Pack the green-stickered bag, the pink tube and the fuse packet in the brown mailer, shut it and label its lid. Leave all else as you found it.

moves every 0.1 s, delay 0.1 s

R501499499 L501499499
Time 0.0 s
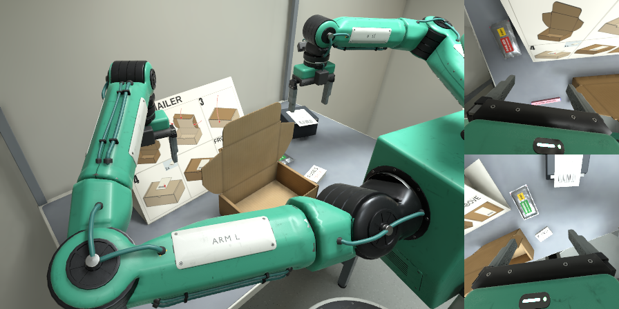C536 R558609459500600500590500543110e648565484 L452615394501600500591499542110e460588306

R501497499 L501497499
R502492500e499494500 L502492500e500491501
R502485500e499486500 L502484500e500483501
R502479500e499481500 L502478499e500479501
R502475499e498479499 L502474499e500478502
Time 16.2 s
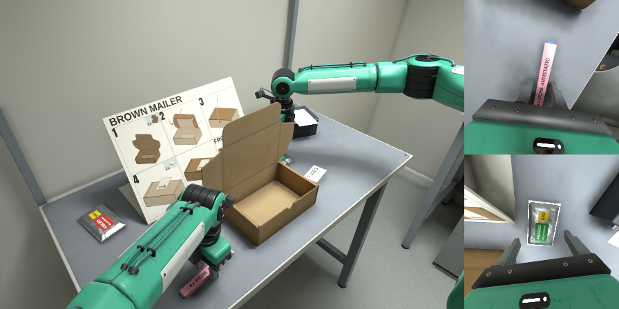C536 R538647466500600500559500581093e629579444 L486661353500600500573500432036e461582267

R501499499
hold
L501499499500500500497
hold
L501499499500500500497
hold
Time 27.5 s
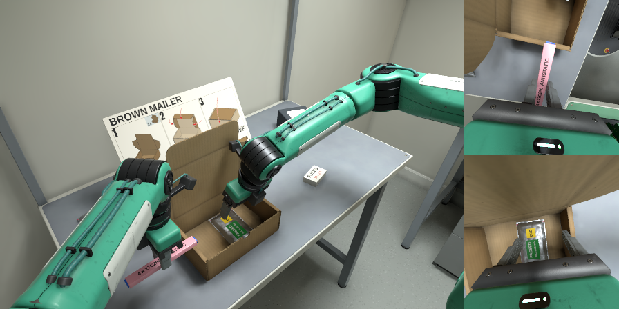C536 R505649394478594526576500565086e596578429 L466638344500600501565500424019e461570252

R535499527 L532498525
R534499526 L533499526
R534500525e534496517 L532499525
R533500524e533494515 L533498525
R527499520 L533498526
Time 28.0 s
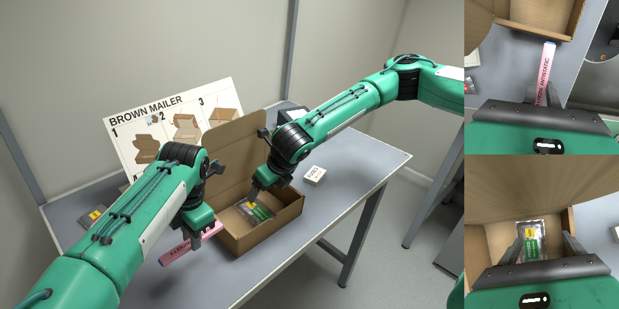C536 R523649409477594526576500565085e615576440 L481638357500600500565500424019e459572267

R519498514 L533499526
R509491505499499499500 L532499525
R502483497498497498500 L530499523e505500534
R501476492497494496500 L524499518
R503474492496493495500 L517499512
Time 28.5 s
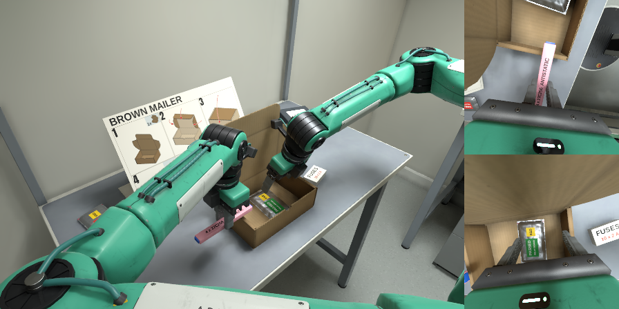C536 R531645414478595524575500566086e624573444 L498638371500600500565500424019e461574286

R504477493496494496500 L509499506
R503483495497495497500
R502491497498497499500
hold
hold
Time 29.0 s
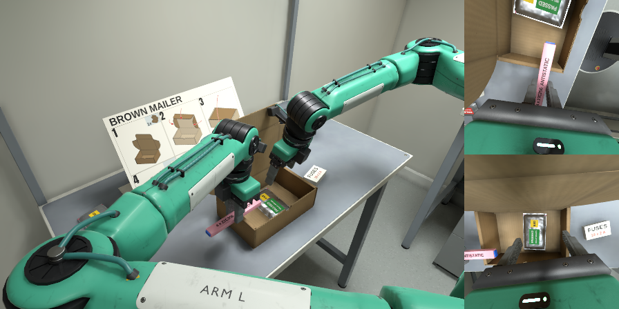C536 R532635411482597517568500574086e625568444 L502638374500600500565500424019e462574291

hold
R507500504500492498497
R513500509500484497500e514497504
R516500512500482497500e518495505 L502498500
R516501511500482497500e518496505
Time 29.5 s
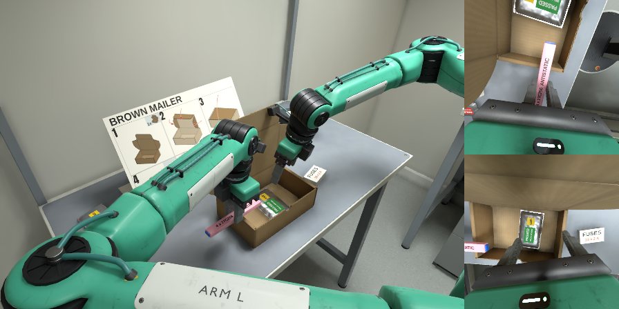C536 R536636414482597514556498583086e629568445 L502638374500600500565500424019e462574291

R516502511501481497500
R515501511501481497497 L503499501
R515500510500481497500 L516498512
R516501510500482497497 L531499523500501500500
R516502512500482497500 L540499531e516501546
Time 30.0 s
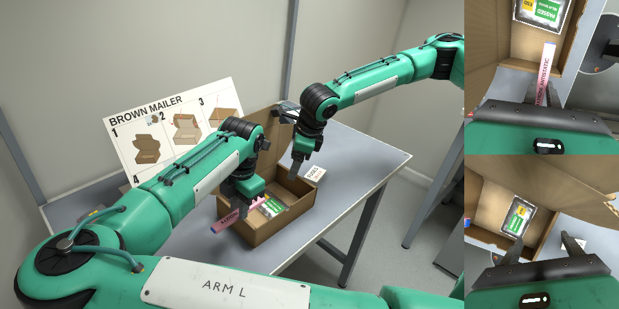C536 R544637420484598508523495597077e638566447 L506638378500600500565500424019e463575294

R515503512500481497497 L543500534e520502549
R515503511501481497500 L543499533500501500500e522503547
R515503510501481497497 L540499530e522503542
R515502511500482497500 L531499523
R515502511500482497497 L521499515
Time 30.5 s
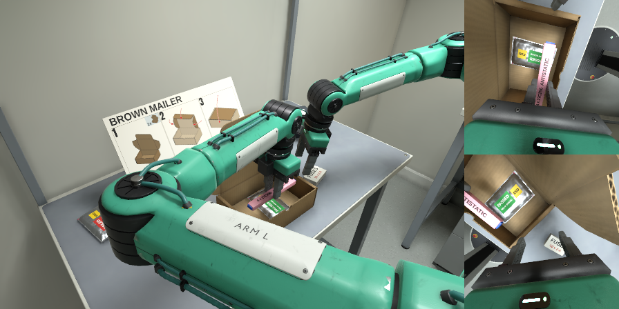C536 R552639427487599504487494599071e647566448 L528638395500600500564500423019e473575318

R515503511501481497500 L510499506
R514504510501481497497 L503499501
R514504510501481496500
R514504511500481496497e507497501
R514504512500482497500
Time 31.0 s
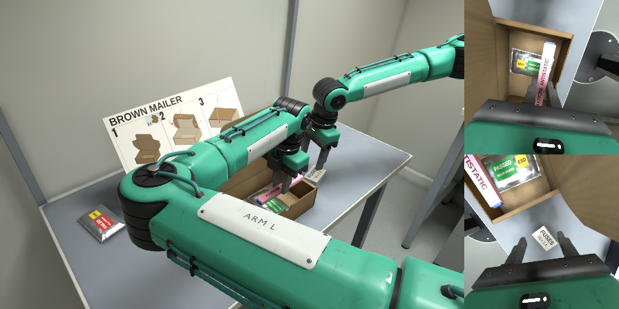C536 R560641433493600501453496588062e653566449 L532638399500600500564500423019e477576324

R514504512501482497500
R514505511501481497500 L500499498
R514505511500482497500
R513505510500484497500
R510504508501486498500
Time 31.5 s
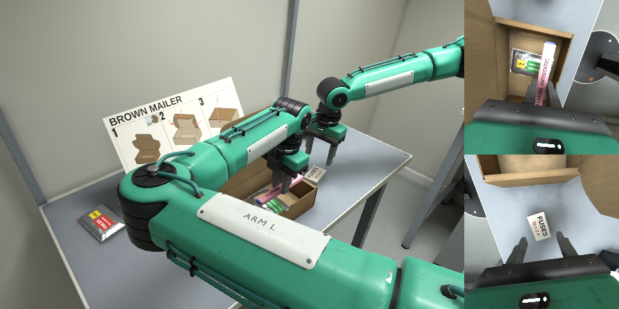C536 R567644441498600499426499568062e658566449 L532638398500600500564500423019e477576324

R506502504501492499500
hold
hold
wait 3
R499498498 L499499498
hold
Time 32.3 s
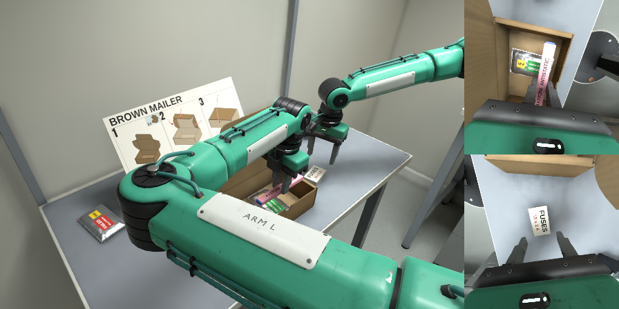C536 R569645442500600500420500560062e660566448 L532638398500600500564500423019e477576324

hold
hold
R495510492 L500516498
R491521487e481510500 L499533498
R492526489500500499500e483510500 L498538498
